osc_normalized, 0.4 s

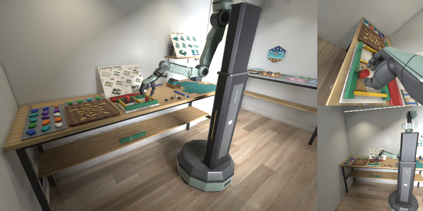R 233 560 90, 7 3 -100, 28 96 5, 36, tips 19 28 149, 31 84 150, 8 83 150, -14 49 77. Base. Camera -779 1112 488, 77 -50 -39, -54 -84 1

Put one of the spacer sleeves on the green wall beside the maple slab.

[-0.048, -0.521, 0.104, 0.000, 0.024, -0.319, 0.37, 0.000, 0.000, 0.000, 0.000, -0.007, 0.000, 0.000, 0.000, 0.000, 0.000, -0.008, 0.009, 0.000, 0.000, 0.000]
